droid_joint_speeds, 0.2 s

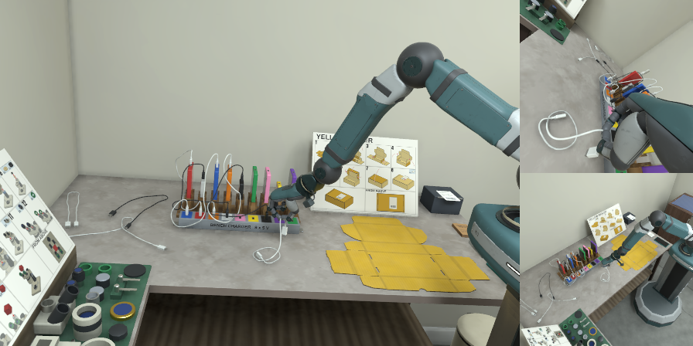R joints 43 55 100 -17 -14, 509 -410 107, -3 -16 -99, 84 -53 6, 0, tips 16 39 106, 20 47 107, 6 45 63. Torso joints 767. Base. Camera 695 742 707, -9 -93 -37, -99 6 10

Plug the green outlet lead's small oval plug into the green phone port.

[0.10, 0.19, 0.29, -0.52, -0.41, 1.00, 0.000, 0.000, 0.000, 0.000, 0.000, 0.000, 0.000, 0.000, 0.000, 0.000, 0.000, 0.000, 0.00]
